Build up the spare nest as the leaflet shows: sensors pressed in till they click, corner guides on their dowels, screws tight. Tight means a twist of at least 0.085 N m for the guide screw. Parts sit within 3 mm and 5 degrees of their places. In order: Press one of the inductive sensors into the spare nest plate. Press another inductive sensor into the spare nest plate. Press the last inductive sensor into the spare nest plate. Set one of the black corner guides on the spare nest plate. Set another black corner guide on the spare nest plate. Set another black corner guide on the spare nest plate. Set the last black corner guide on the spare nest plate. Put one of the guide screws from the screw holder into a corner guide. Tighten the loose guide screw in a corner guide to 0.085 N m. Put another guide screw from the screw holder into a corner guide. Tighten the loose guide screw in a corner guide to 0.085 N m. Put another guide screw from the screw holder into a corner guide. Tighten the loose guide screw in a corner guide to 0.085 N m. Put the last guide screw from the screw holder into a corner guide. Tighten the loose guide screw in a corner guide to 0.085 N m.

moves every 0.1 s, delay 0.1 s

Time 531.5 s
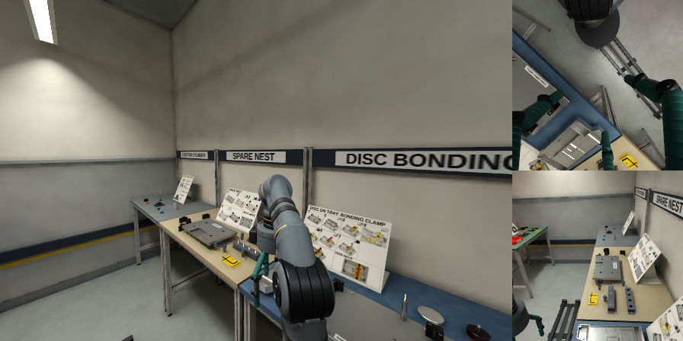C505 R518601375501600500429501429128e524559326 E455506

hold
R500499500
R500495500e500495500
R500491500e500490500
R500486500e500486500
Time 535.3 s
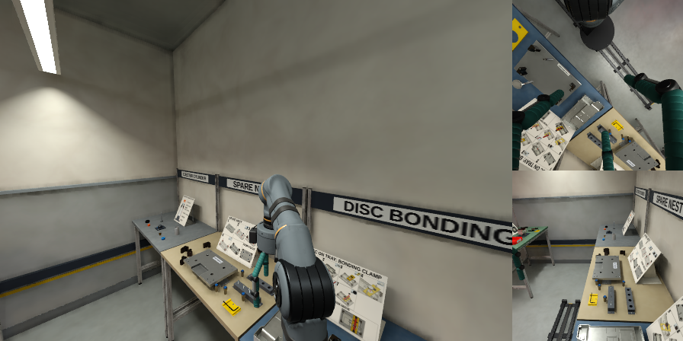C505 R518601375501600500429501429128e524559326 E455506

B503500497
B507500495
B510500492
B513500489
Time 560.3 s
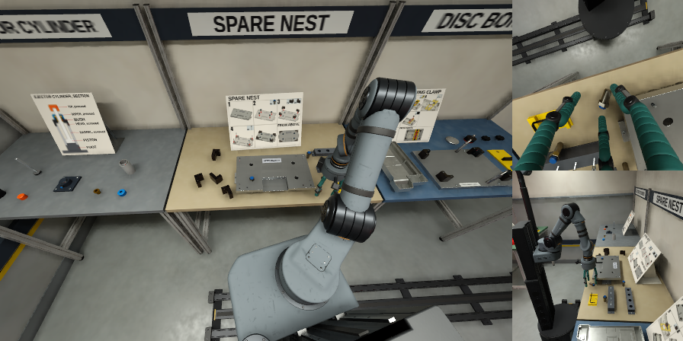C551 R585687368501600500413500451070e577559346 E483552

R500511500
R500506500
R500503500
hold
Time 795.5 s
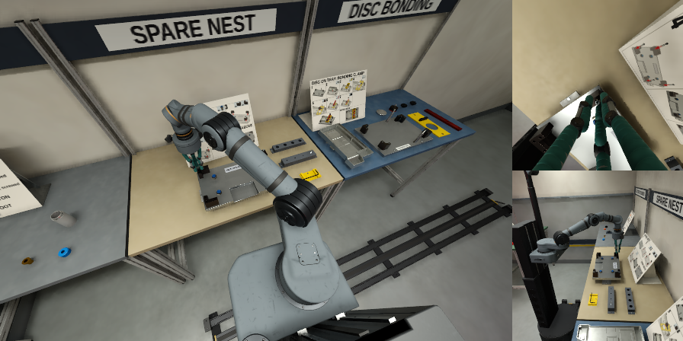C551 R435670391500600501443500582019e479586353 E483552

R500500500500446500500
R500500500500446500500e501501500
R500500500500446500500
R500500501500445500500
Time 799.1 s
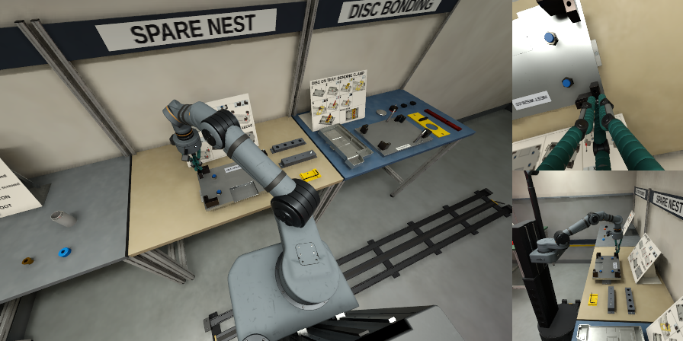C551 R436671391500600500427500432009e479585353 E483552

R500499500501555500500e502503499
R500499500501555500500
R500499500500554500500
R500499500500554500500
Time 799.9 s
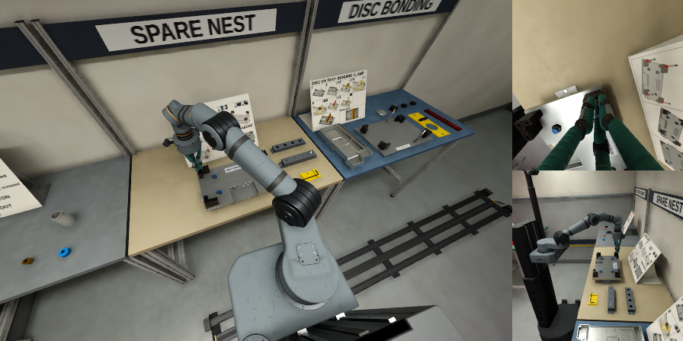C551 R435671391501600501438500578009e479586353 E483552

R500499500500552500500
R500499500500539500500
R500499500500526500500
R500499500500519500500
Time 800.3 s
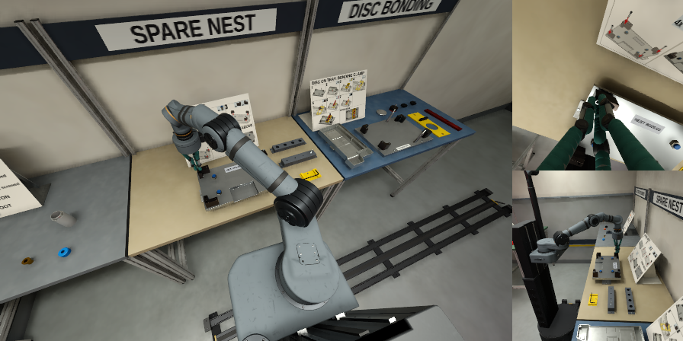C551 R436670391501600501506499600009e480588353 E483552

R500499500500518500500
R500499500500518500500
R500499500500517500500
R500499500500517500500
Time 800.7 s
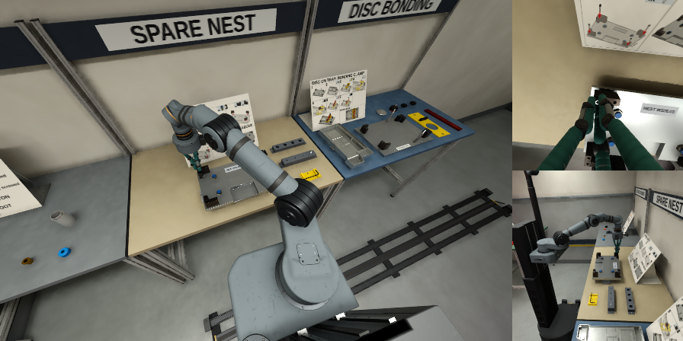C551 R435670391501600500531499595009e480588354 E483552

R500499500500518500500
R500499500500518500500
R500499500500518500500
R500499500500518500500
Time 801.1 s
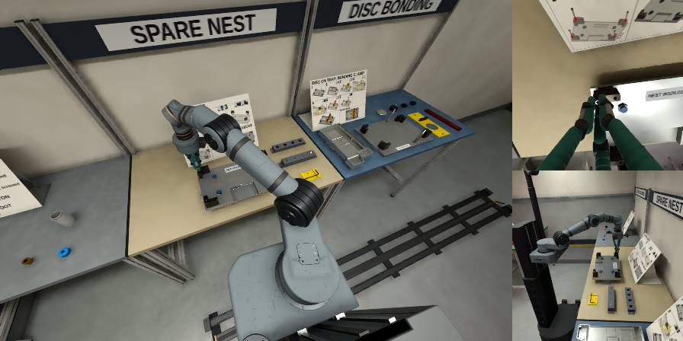C551 R435670391501600500558499581009e480589354 E483552

R500499500500516500500
R500499500500510500500
hold
hold
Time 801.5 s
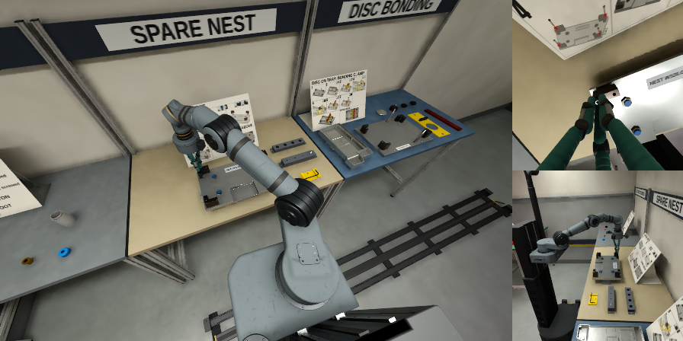C551 R435670391501600500575499566009e480589354 E483552

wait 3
R500498500
hold
hold
R500498500500496500515
R500498500500488500510
R500499500500471500500e501499499
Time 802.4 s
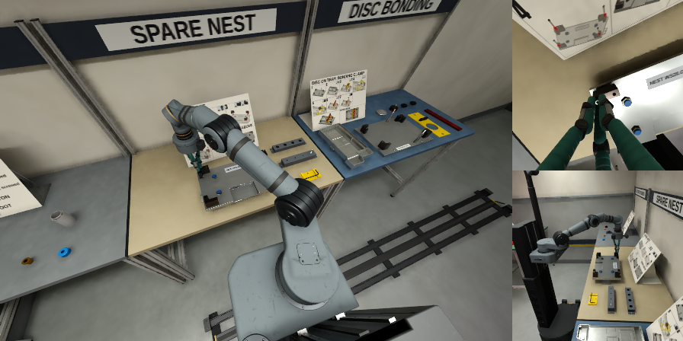C551 R435670391501600500574499567009e480589354 E483552

R500501499500454500500
R500501500500447500500
R500500500500446500500
R500500500500446500500
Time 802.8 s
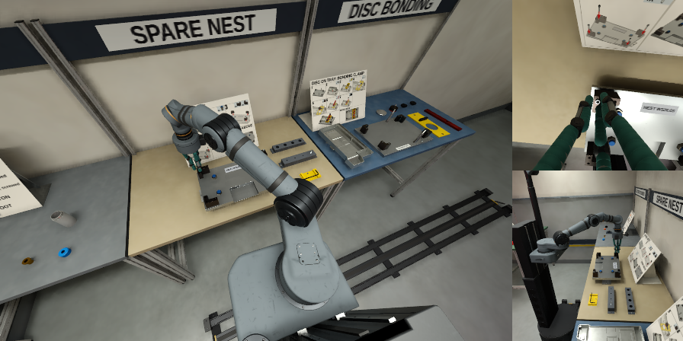C551 R435670391501600501522499598019e479588354 E483552

R500500500500446500500e503499498
R500500500500446500500
R501500500500446500500
R500500500500446500500
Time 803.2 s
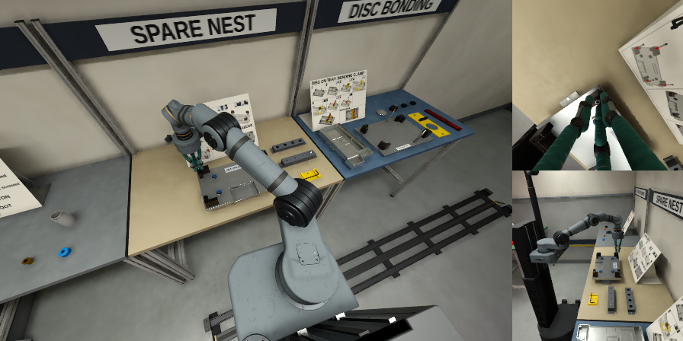C551 R435670391501600501443499582019e479587353 E483552

R500499500500446500500
R500499500500446500500
R500500500500446500500
R500500500500446500500
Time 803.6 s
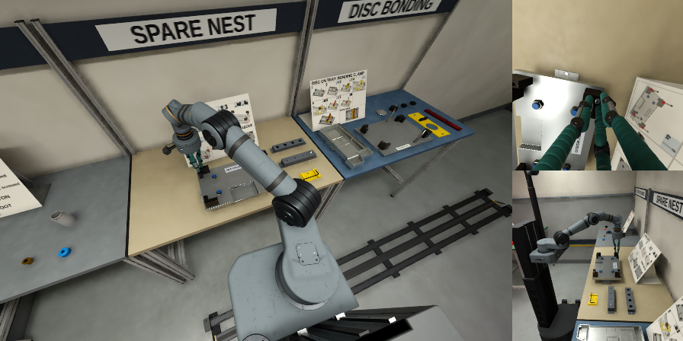C551 R435670391500600501401500514019e480585353 E483552

R500500500500445500500e499502502
R500500500500445500500
R500500500500446500500
R500500500500446500500
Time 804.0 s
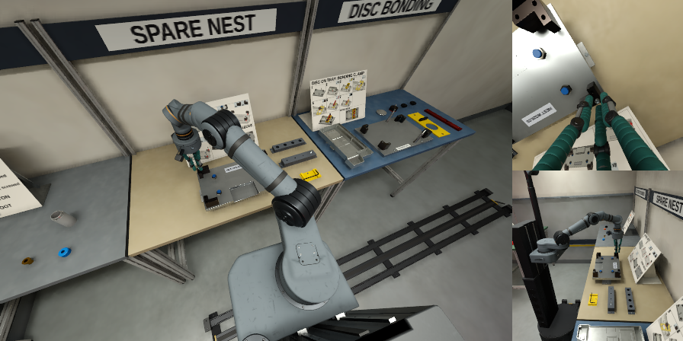C551 R435670391500600501423500436019e480584353 E483552

R499500500500446500500
R500500500500446499500
R501500500500446499500
R500500500500446500500
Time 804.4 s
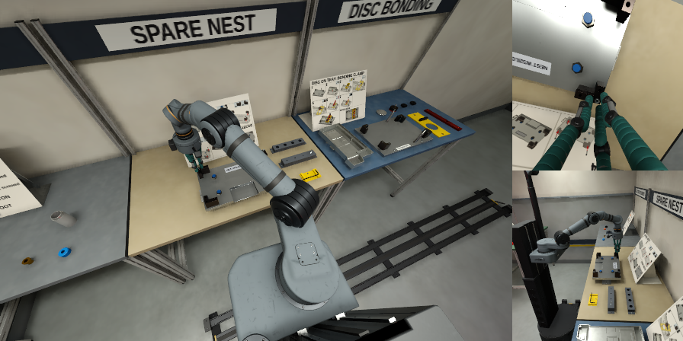C551 R435670391500600501494501400019e479583353 E483552

R500500500500446500500e500501500
R500500500500446500500
R500500500500446500500
R500500500500446500500
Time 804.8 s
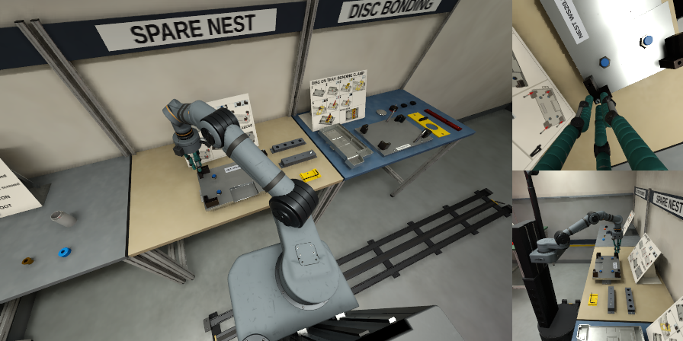C551 R435670391500600500561500421019e479583353 E483552

R500500500500449500500
R500500500501468500500
R500500500501489500500
hold
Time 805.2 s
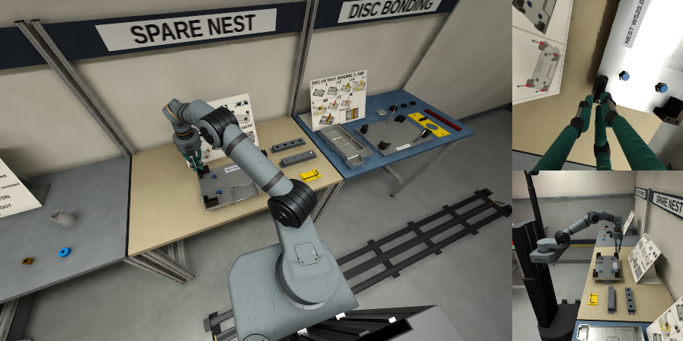C551 R435670391500600500599500485019e478583353 E483552

hold
hold
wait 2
R500501500
hold
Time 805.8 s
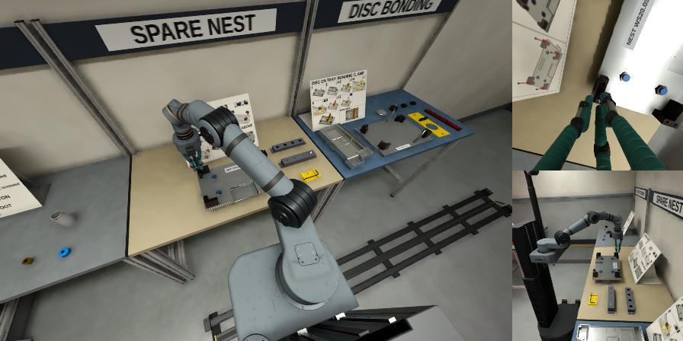C551 R435670391500600501599500489019e478583353 E483552

hold
hold
R500500500500504500481
R500500500500512500500
R500500500500529500500e501504501
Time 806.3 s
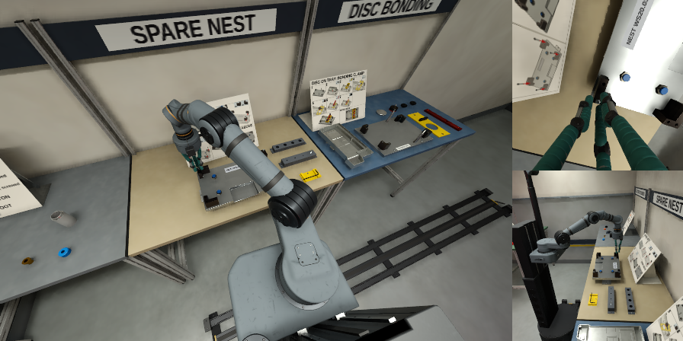C551 R435670391500600500599500488019e478583353 E483552

R500500500500545500500
R500500500500553500500
R500500500499555500500
R500500500499554500500
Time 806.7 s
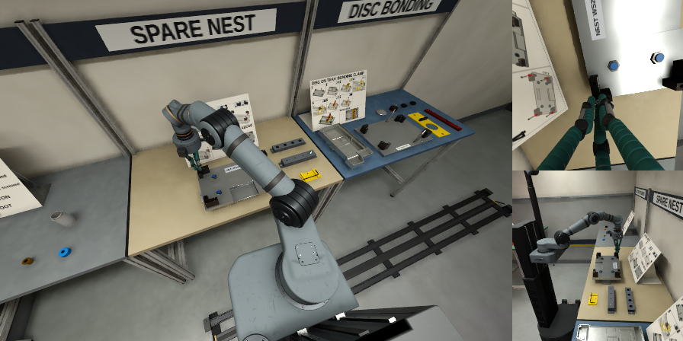C551 R435670391500600501574500433009e479584353 E483552

R500500500500554500500
R500500500500555500500
R500500500500554500500e502503500
R500500500500554500500
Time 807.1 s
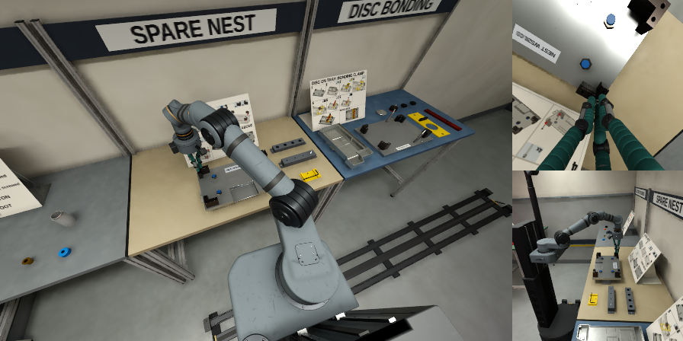C551 R435670391500600500511500401009e479584353 E483552

R500500500500554500500
R500500500500555501500
R500500500500555501500
R500500500500554500500e501503500
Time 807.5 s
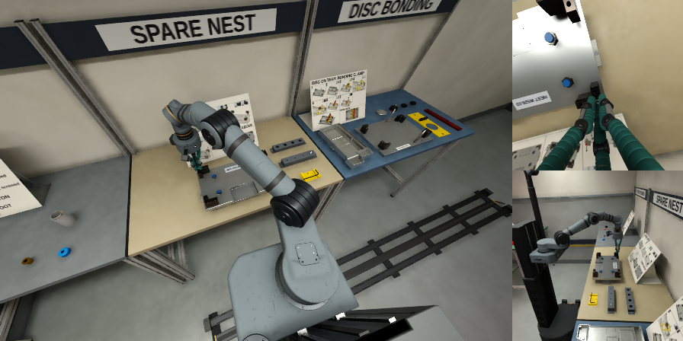C551 R436670391500600501427500432009e479584353 E483552

R500500500500554500500
R500500500500554500500
R500500500500554500500
R500500500500554500500
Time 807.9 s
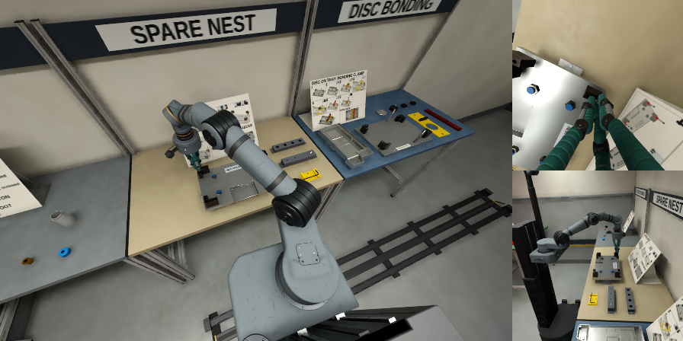C551 R435670391500600501400500508009e479585353 E483552

R500500500500554500500e500505501
R500500500500554500500
R500500500500552500500
R500500500500540500500
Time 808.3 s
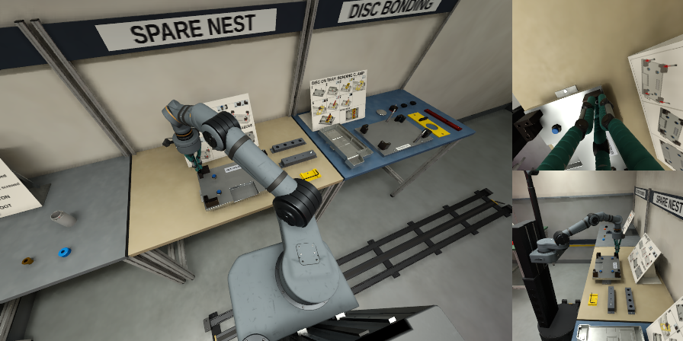C551 R435670391501600501438500578009e479586353 E483552

R500500500500526500500
R500500500500519500500
R500500500500517500500
R500500500500518500500
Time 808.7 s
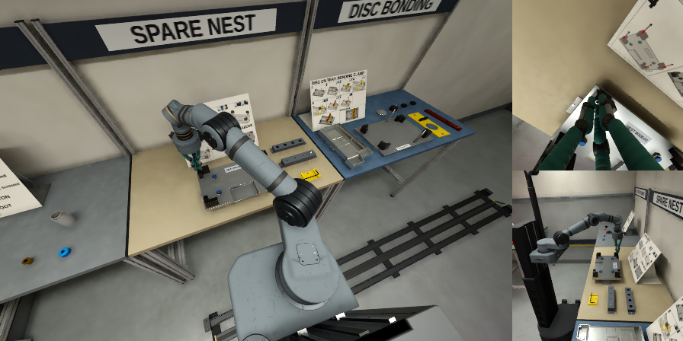C551 R435670391501600501480499598009e479587354 E483552

R500500500500518500500
R500500500500518500500e500504501
R500500500500518500500
R500500500500517500500
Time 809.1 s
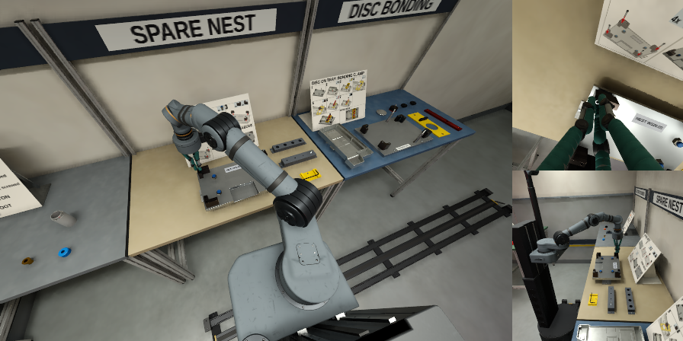C551 R435670391501600501504499600009e480587354 E483552

R500500500500517500500
R500500500500518500500
R500500500500518500500
R500500500500518500500
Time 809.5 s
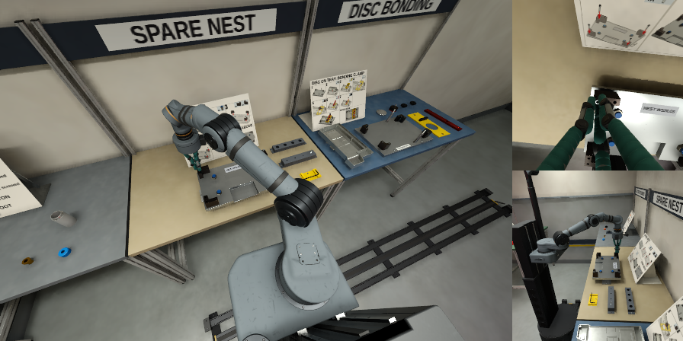C551 R435670391501600500535499594009e480588354 E483552

R500500500500518500500
R500500500500517500500
R500500500500517500500
R500500500500518500500
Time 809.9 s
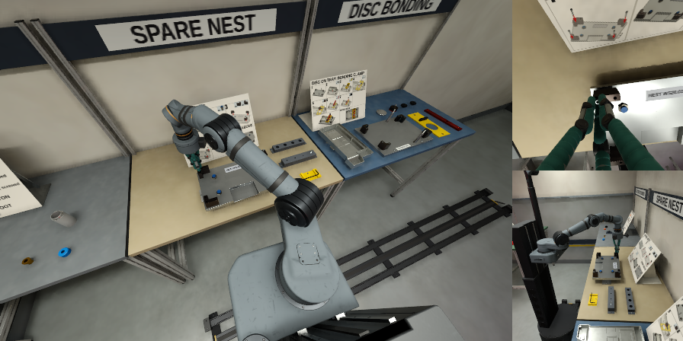C551 R435670391501600500556499583009e480588354 E483552

R500500500500517500500
R500500500500510500500
hold
hold
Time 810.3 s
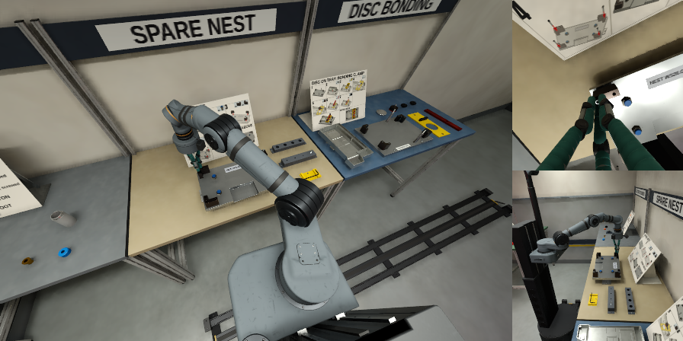C551 R435670391501600500575499566009e480589354 E483552

R500500500500496500514
R500500500500488500510
R500500500500471500500e500501500
R500500500500454500500
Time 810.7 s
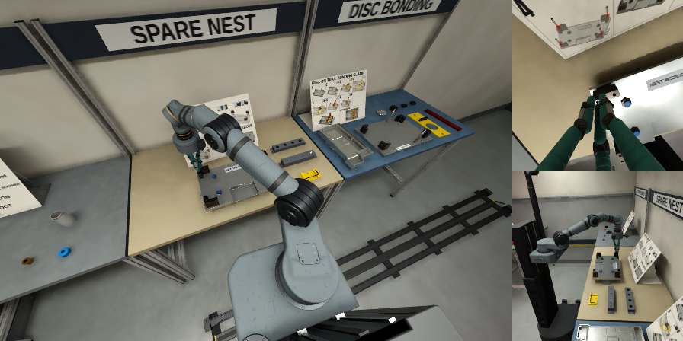C551 R435670391501600500570499572014e480588354 E483552

R500500500500447500500
R500499500500446500500
R499499500500446500500
R500500500500446500500
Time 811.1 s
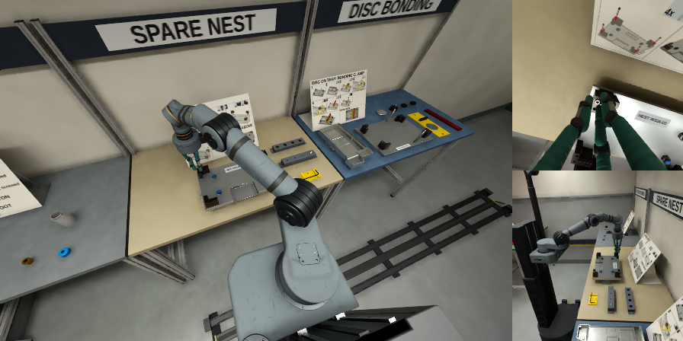C551 R435670391501600501513499599019e479587354 E483552

R500500500500446500500
R500500500500446500500e502500499
R500500500500446500500
R501500500500446500500
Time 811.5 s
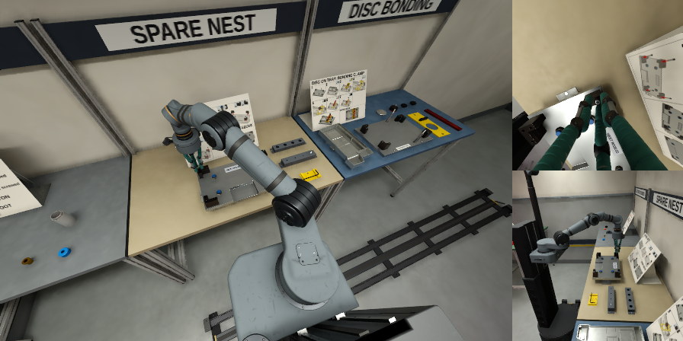C551 R435670391501600501428500570019e479586353 E483552

R500500500500445500500
R499500500500445500500
R500500500500446500500
R501500500500446500500
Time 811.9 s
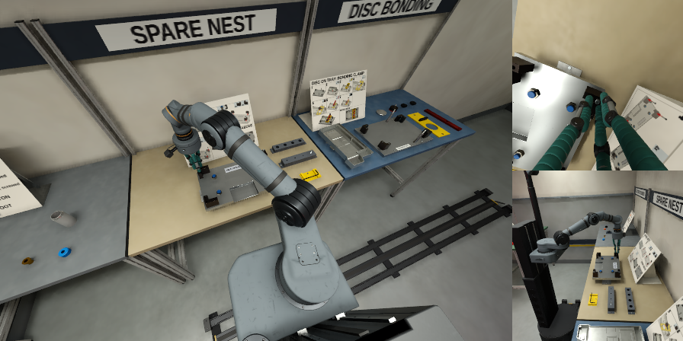C551 R435670391500600501400500494019e479585353 E483552

R500500500500446500500
R499499500500446500500e500503501
R499500500499446500500
R500500500500446500500
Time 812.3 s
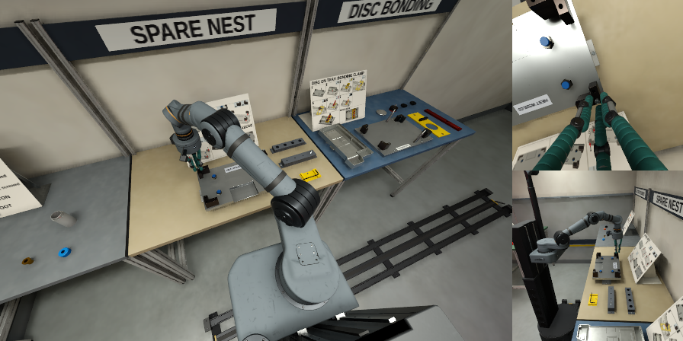C551 R435670391500600501436501423019e480584353 E483552

R501500500500446500500
R500500500500445500500
R500500500500446500500
R500500500500446499500
